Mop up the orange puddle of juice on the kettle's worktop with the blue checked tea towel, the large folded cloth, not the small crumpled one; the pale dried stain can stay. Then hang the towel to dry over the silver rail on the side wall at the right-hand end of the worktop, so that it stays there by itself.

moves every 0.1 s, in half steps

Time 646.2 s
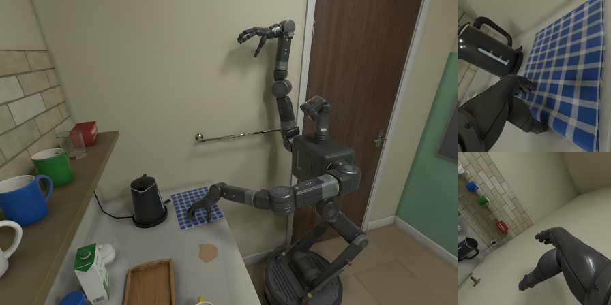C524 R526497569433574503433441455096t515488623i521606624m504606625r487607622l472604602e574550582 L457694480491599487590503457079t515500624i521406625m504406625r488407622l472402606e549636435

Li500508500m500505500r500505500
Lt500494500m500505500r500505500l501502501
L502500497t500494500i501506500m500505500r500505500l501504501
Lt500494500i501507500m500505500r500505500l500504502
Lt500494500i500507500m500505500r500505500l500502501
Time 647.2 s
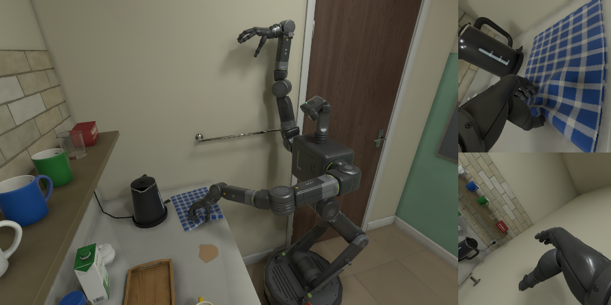C524 R526497569433574503433441455096t515488623i521606624m504606625r487607622l472604602e574550582 L457694480490599487590503457050t515486624i521419625m504422625r488422622l472415610e549636435

Lt500496500i500505500m500505500r500505500
Li500505500m500505500r500505500l500503500
Lt500496500m500505500r500505500l500503500
L502500497t500496500m500505500r500505500l500503500
Lt500496500i500504500m500505500r500505500l500503500
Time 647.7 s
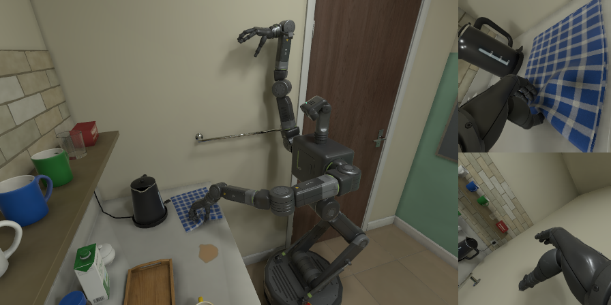C524 R526497569433574503433441455096t515488623i521606624m504606625r487607622l472604602e574550582 L457694480490599487590503457040t515481624i521422625m504430625r488430622l472421610e549636435

Lt500496500m500505500r500505500l500503500
Lt500496500i500504500m500505500r500505500l500504500
Lt500496500m500505500r500505500
Lt500496500i500504500m500505500r500505500l500504500
Lt500496500m500505500r500505500l500504500
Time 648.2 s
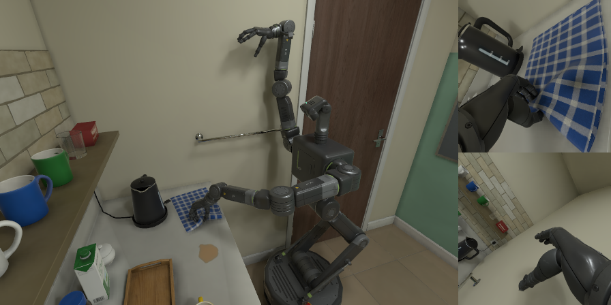C524 R526497569433574503433441455096t515488623i521606624m504606625r487607622l472604602e574550582 L457694480490599487590503457030t515476624i521425625m504437625r488438622l472427610e549635435

Lt500496500i500504500m500505500r500505500l500504500
Lt500496500i500504500m500505500r500505500l500504500
Lt500496500i500504500m500505500r500505500l500505500
Lt500495500i500504500m500506499r500505500l500505500
L501500498t500495500i500504500m500506499r500505500l500506500
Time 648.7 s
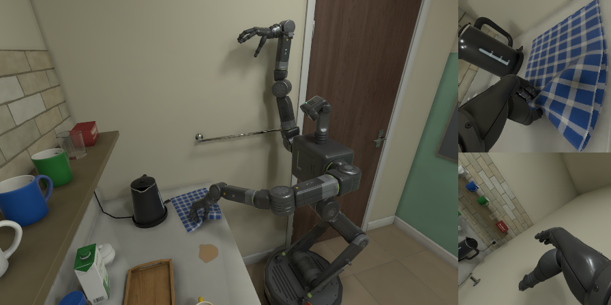C524 R526497569433574503433441455096t515488623i521606624m504606625r487607622l472604602e574550582 L457694480490599487590503457019t515471625i521430625m504444626r488446622l472434610e549635435

Lt500495500i500504500m500506499r500505500l500506500
Lt500494500i500504501m500506500r500505500l500506500
Lt500494499i501504500m500506499r500505500l500506500
Lt500493499i501505500m500507499l500506500
Lt500492500i500506500l501506500
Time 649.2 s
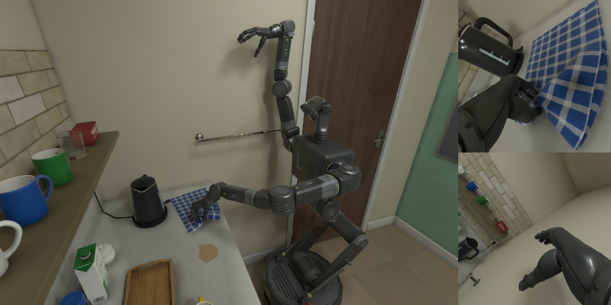C524 R526497569433574503433441455096t515488623i521606624m504606625r487607622l472604602e574550582 L457694480490599487590503457010t514467625i521436625m504449627r488453622l472443610e549635435

Lm500502499l501506500
L504502498t501498499i500506500l500506499
Li500507499l500505499
Li500508499
Li500508499
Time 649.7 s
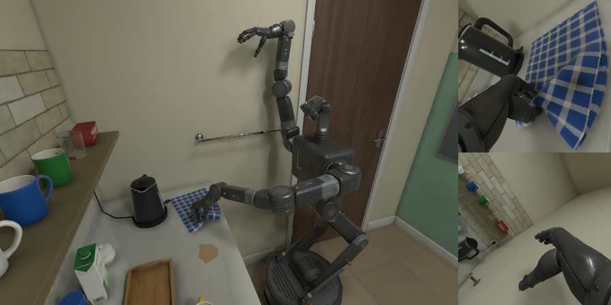C524 R526497569433574503433441455096t515488623i521606624m504606625r487607622l472604602e574550582 L457694480490599487590503457008t515468625i521441626m504449626r488453622l472451609e549635435

Lt500495499i500503499r500499500l500499500
Lt502479493i499510496m501506497l500499500
Lt504463483i499518491m501511494
Lt507453473i499525488m502514492
Li498523488
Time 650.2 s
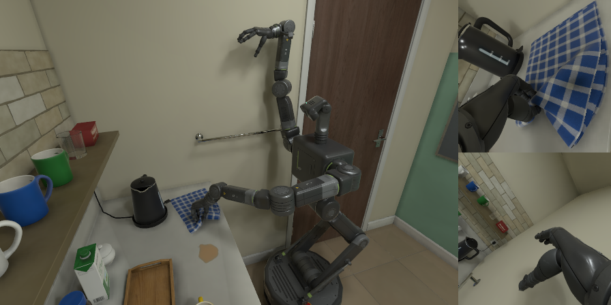C524 R526497569433574503433441455096t515488623i521606624m504606625r487607622l472604602e574550582 L457694480491599487590503457001t514463624i521445625m501450626r488451622l472450609e549635435

Lr500502499l500501500
Lt508455473i499524488m504515492
Lm504516492
hold
hold
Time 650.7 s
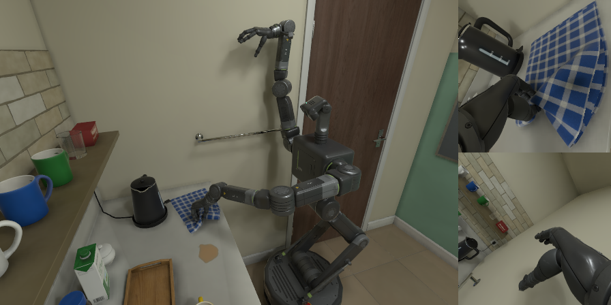C524 R526497569433574503433441455096t515488623i521606624m504606625r487607622l472604602e574550582 L457694480491599487590503457001t514462624i520444625m504449627r487452622l472451609e549635435

Lm502517491
hold
hold
hold
L508492481
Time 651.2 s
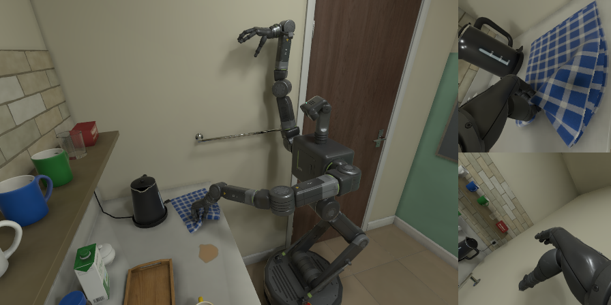C524 R526497569433574503433441455096t515488623i521606624m504606625r487607622l472604602e574550582 L457694480491599487590503457001t514462624i520444625m503449627r487452622l472451609e549635435

L516482462502500501500e515484460
L521476447502500504500e524480444
L525478442e526484443
L525484437502500504500
L526490433
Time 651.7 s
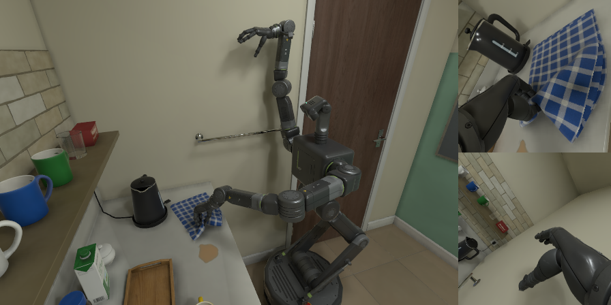C524 R526497568433574503433441455096t515488623i521606624m504606625r487607622l472604602e574550582 L463690466488599488590506457001t514462624i520444625m503449627r487452622l472451609e555632422

L524494432
L524496432
L524498432502502501500
L526498433e539498454
L524498432e538496458
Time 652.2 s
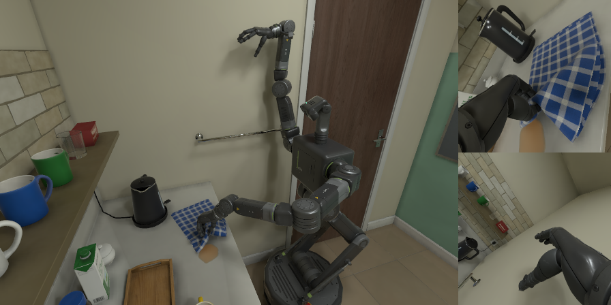C524 R526497568433574503433441455096t515488623i521606624m504606625r487607622l472604602e574550582 L469689449487599489590507456001t514462624i520444625m503449627r487452622l472451609e565633409

L524498432e538498461
L524498432502500501500e537502462
L526498433
L525498435
L523498438
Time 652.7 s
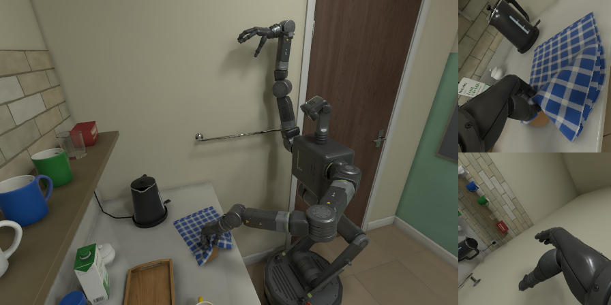C524 R526496568433574503433441455096t515488623i521606624m504606625r487607622l472604602e574550581 L475689432486598490590508456001t514462624i520444625m503449627r487452622l472451609e575633400

L518498445499500502500
L516498448
L514498454
L514496458
L512496465502500501500
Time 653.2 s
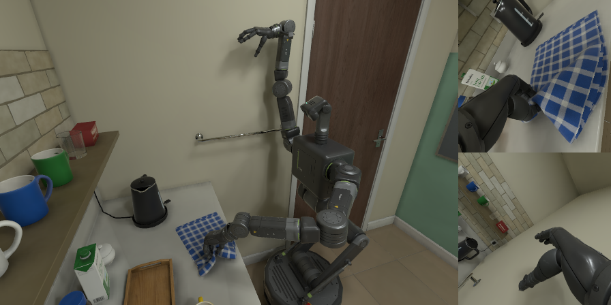C524 R526496568433574503433441455096t515488623i521606624m504606625r487607622l472604602e574550581 L479689420485598490589509456001t514462624i520444625m503449627r487452622l472451609e582634395

L510496463e517498490
L510498463
L512496465
L512496465
L513494463
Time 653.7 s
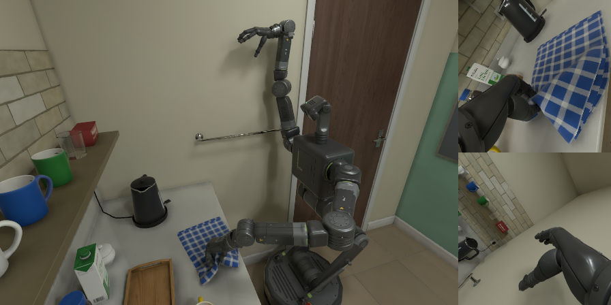C524 R526496568433574503433441455096t515488623i521606624m504606625r487607622l472604602e573550582 L482689410485598490589510456001t514462624i520444625m503449627r487452622l472451609e586635393

L513492463
L513488463501500503500
L513482466
L515476467
L515468471501500503500
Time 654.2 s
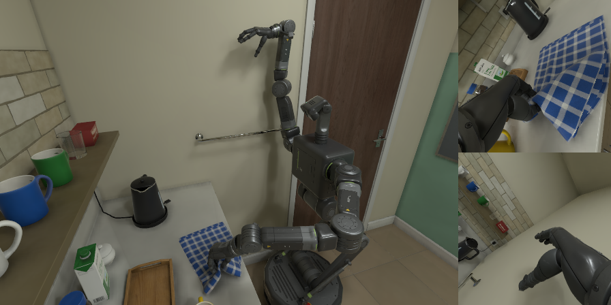C524 R526496568433574503433441455096t515488623i521606624m504606625r487607622l472604602e573550582 L486685401483598491589511456001t514462624i520444625m503449627r487452622l472451609e591635390

L513466473
L513462477501500503500
L513458480502500501500e517482492
L514454483502500501500i499525488e517480492
L514452486501500503500e517484492
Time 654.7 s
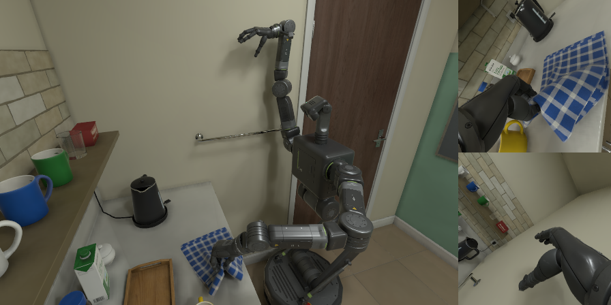C524 R526497568433574503433441455096t515488623i521606624m504606625r487607622l472604602e574550582 L489675395481598492589513456001t514462624i521445625m503449627r487452622l472451609e595631388

L513450487502502504500e519486493
L513448492502502504500
L512446496
L510442499502500504500
L509440504502500504500
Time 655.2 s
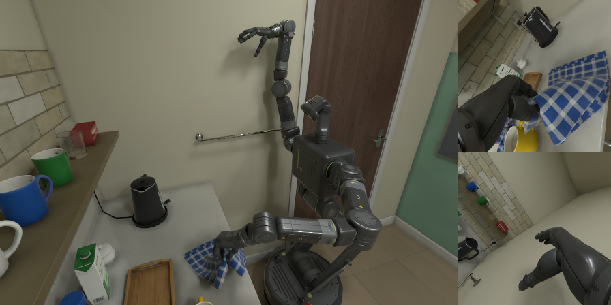C524 R526496568433574503433441455096t515488623i521606624m504606625r487607622l472604602e573550582 L492661393477597494588517456001t514463624i521445625m503449627r487452622l472451609e599628387

L509440508502500504500
L508438513502502504500
L508438513504502505500
L507444512
L505454511502500504500
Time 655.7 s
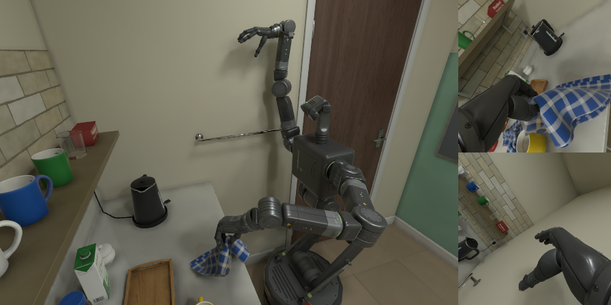C524 R526496568433574504433441455096t515488623i521606624m504606625r487607622l472604602e573550582 L494647396474596496587522455001t514462624i521445625m503449627r487452622l472451609e601624386

L502474508
L502490504
hold
hold
hold
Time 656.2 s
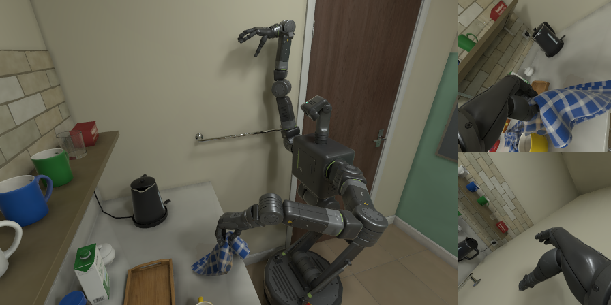C524 R526496568433574504433441455096t515488623i521606624m504606625r487607622l472604602e573550582 L495645396473596496587522456001t514462624i521445625m503449627r487452622l472451609e602623386

hold
hold
L497498505
hold
hold
